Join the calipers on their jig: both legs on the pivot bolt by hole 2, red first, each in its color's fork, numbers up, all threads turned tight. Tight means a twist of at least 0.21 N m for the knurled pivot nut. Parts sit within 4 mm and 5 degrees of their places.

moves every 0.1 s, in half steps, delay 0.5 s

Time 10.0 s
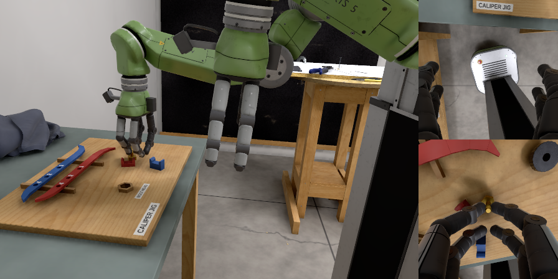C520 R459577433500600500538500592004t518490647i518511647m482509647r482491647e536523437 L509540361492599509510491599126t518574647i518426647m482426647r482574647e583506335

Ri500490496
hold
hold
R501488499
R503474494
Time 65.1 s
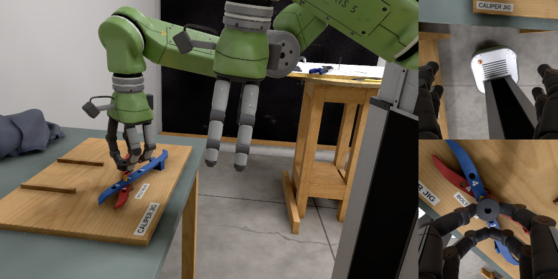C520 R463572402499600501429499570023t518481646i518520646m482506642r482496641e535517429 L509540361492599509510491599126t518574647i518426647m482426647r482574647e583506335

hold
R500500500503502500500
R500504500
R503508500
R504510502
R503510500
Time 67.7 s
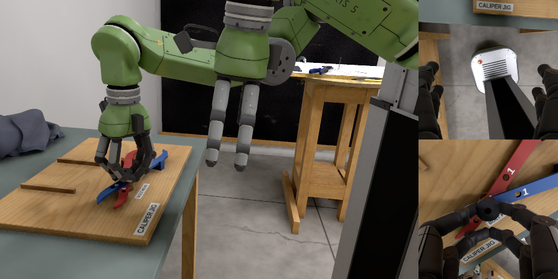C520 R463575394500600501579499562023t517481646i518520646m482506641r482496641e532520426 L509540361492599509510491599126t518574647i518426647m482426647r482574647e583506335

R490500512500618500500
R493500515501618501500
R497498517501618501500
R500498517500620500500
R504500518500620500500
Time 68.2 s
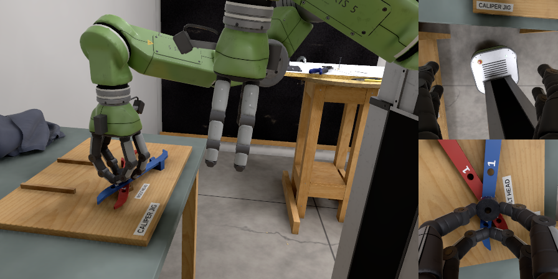C520 R458575394501600500590499456023t518481646i518520646m482506641r482496641e528521425 L509540361492599509510491599126t518574647i518426647m482426647r482574647e583506335

R507500519500620500500
R509500516500620500500
R512498513500620500500
R515498510501618501500
R517500506501618501500
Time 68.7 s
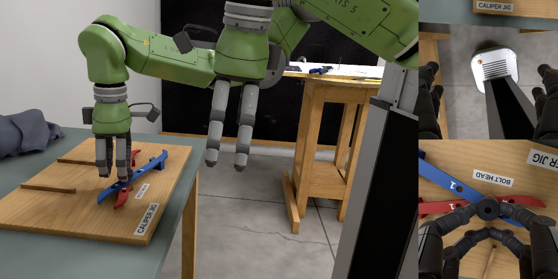C520 R456575397500600500501500400023t518481646i518520646m482506642r482496641e527522426 L509540361492599509510491599126t518574647i518426647m482426647r482574647e583506335

R518500502500620500500
R518498499500612500500
R511498497500570500500
R504500499
R501498501500504500500
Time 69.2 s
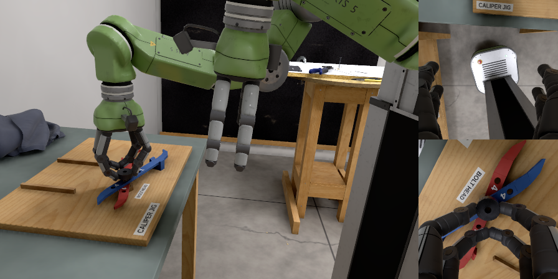C520 R458575401499600500410499456023t518481646i518520646m482506642r482496641e530524428 L509540361492599509510491599126t518574647i518426647m482426647r482574647e583506335

hold
R500500500
hold
Rt500520492i500470487m500484492r500515492
Rt500507498i500489497m500494498r500505498
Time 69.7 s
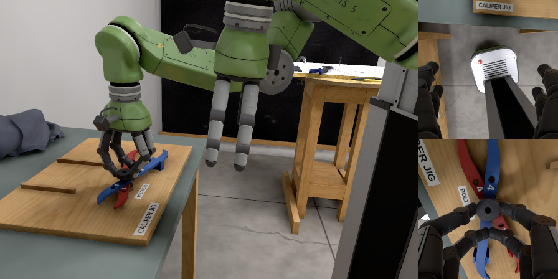C520 R462575402499600501404499530023t518481646i518520646m482506642r482496641e533525429 L509540361492599509510491599126t518574647i518426647m482426647r482574647e583506335

Rt500499500i500501500m500501500r500499500
Rt500499500
R503500500t500499500i500502500m500502500r500499500
Rt500499500i500502500m500502500r500498500
Rt500495500i500505500m500508501r500492501
Rt500491500i500507500m500515503r500484503
Rt500493500i500505500m500515503r500483504
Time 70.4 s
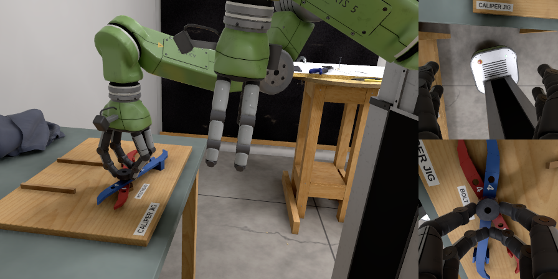C520 R461575402500600501405499530024t518480646i518520647m482506642r482495642e533525428 L509540361492599509510491599126t518574647i518426647m482426647r482574647e583506335

Rt500498500m500512503r500486503
R500498500500492500500t500502500m500507502r500492502
R494496503499454499500t500502500m500504501
R489494503497412500500r500498501
R486494500497394500500
R486494497500390500500m500501500r500499500
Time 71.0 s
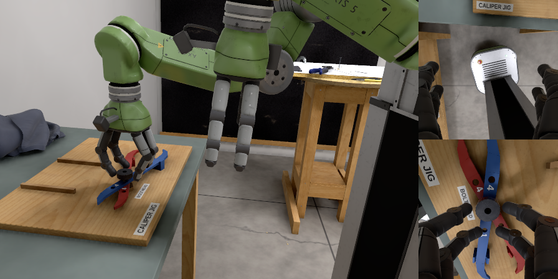C520 R462576402500600501405499530041t518470647i518528647m482520645r482481644e533525429 L509540361492599509510491599126t518574647i518426647m482426647r482574647e583506335

R486496494501388501500
R488496490500388500500
R490496487500388500500
R495498486500388500500
R499500484500388500500
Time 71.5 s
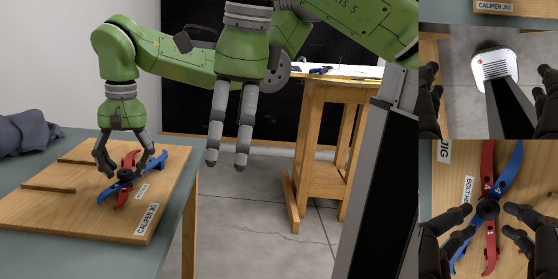C520 R459575401500600499403500476040t518472647i518528647m482527647r482473647e531524428 L509540361492599509510491599126t518574647i518426647m482426647r482574647e583506335

R500498483499390501500
R506498483500390500500
R510500485500390500500
R510500488500388500500
R513498490500388500500
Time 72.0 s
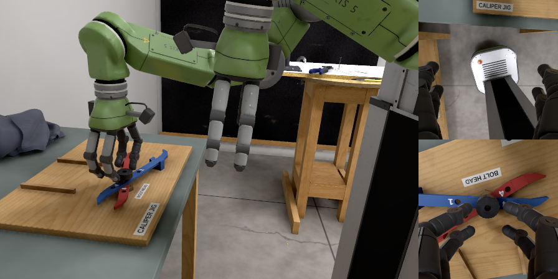C520 R456574399500600500473500404040t518472647i518528647m482528647r482472646e527522426 L509540361492599509510491599126t518574647i518426647m482426647r482574647e583506335

R517498492500388500500
R517498495500390500500
R518500499500390500500
R518498502500388500500
R518498505500388500500
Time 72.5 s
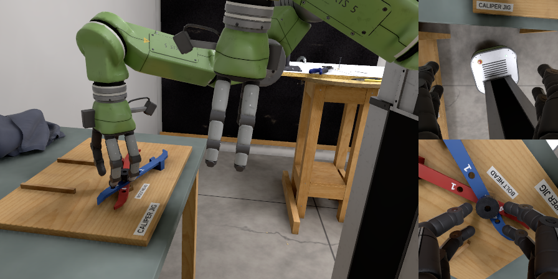C520 R457574394500600500569500428040t518472647i518528647m482528647r482472646e527520425 L509540361492599509510491599126t518574647i518426647m482426647r482574647e583506335

R517500509499388499500
R514500512499388499500e514502509
R512500513500388500500e514504509
R509498516500388500500
R505498517500388500500
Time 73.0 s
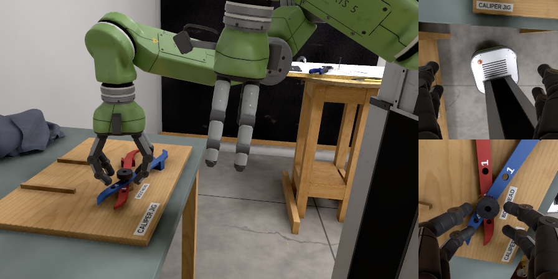C520 R461574393500600501597500524040t518472647i518528647m482528647r482472646e531520425 L509540361492599509510491599126t518574647i518426647m482426647r482574647e583506335

R502500517500390500500
R500502517500390500500
R494502517500388500500
R494502514500396500500t500503500i500497500m500497500r500502500
R497500508500434500500t500508500i500491500m500492500r500508500
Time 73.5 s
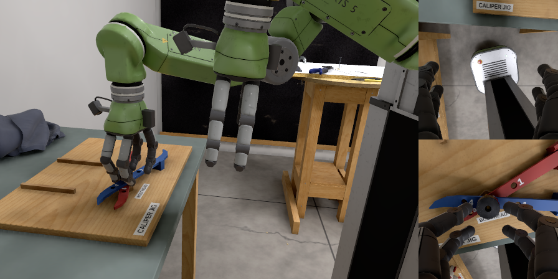C520 R465574396500600501527499596040t518472647i518528647m482528647r482472646e534520428 L509540361492599509510491599126t518574647i518426647m482426647r482574647e583506335

R500500503t500512500i500488500m500488500r500512500
Rt500504499i500494499m500494499r500506499
Rt500515494i500478491m500479492r500521492
Rt500527486i500461478m500465480r500534480
Rt500534480i500453469m500460472r500540472
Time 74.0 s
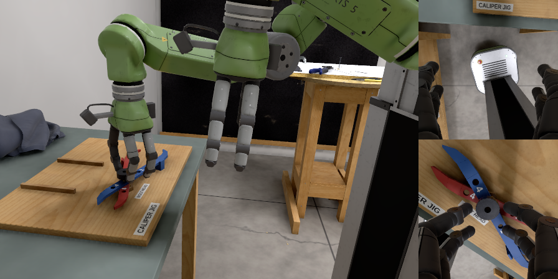C520 R463575400500600500432500574039t518472647i518528647m482527647r482472646e535517429 L509540361492599509510491599126t518574647i518426647m482426647r482574647e583506335

R501498501t500531483i500457473m500474483r500525483
Rt500526488i500463481m500480489r500520490
Rt500521491i500470486m500484492r500516493
Rt500525489i500466482m500479488r500521489
Rt500520491i500471486m500482490r500518490
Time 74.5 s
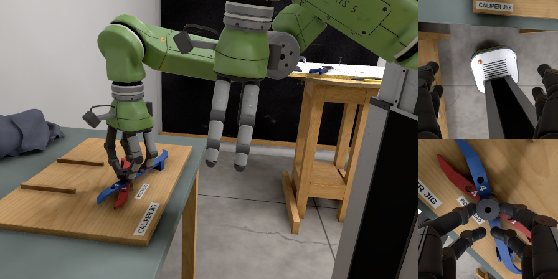C520 R463575401500600500425500566025t518479646i518521646m482505641r482494641e535517429 L509540361492599509510491599126t518574647i518426647m482426647r482574647e583506335

Rt500507498i500489497m500493497r500506497
Rt500499500i500500499m500500499r500499500
Rt500499500i500501500m500501500r500499500
Rt500499499i500501499m500501499r500499499
Rt500498500i500501500m500502500r500498500
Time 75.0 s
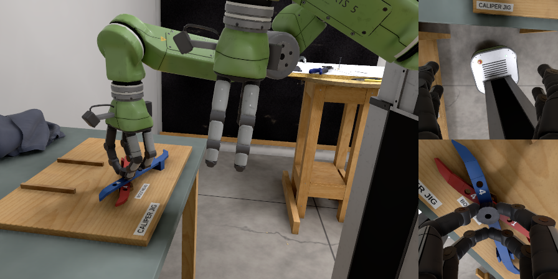C520 R463575400500600500425499566018t518483645i518517645m482505641r482495641e535517429 L509540361492599509510491599126t518574647i518426647m482426647r482574647e583506335

Rt500494500i500505500m500508501r500492501
Rt500490501i500509501m500516504r500485504
Ri500509501m500517504r500484504
Rt500496501i500505501m500513504r500487504
Rt500501501m500508502r500492502
Rr500495501
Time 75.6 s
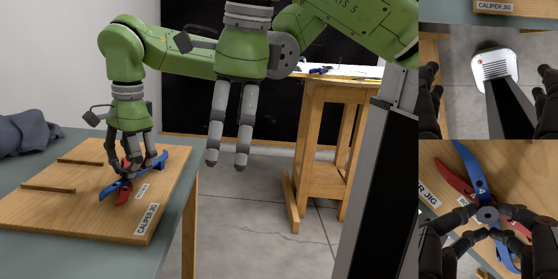C520 R463575401500600500425500566024t519479645i518520645m482507641r482492641e535517429 L509540361492599509510491599126t518574647i518426647m482426647r482574647e583506335

Rt500501500
hold
hold
Rm500501500
Rt500502500i500498500m500498500r500502500
